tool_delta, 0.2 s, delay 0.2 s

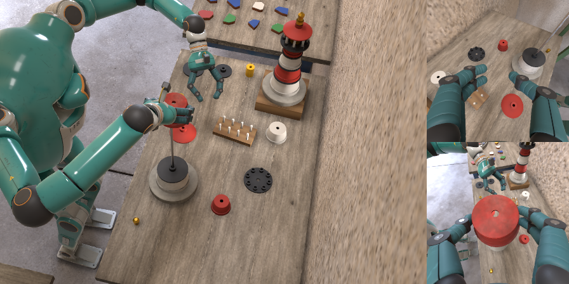R -60 1071 872, 31 65 70, 92 -1 -40, 75, tips 0 -50 145, 12 41 147, -12 43 147. L 39 1263 1081, 22 64 -74, -96 0 -29, 37, tips 0 28 145, 12 -27 147, -12 -26 147. Base. Camera 1504, 4 82 58, 100 -4 0

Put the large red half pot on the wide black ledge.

R490485509500500500485t500515499i500488499m500488499 L500500500500500500501t500500500i500500501m500500500 B500500500
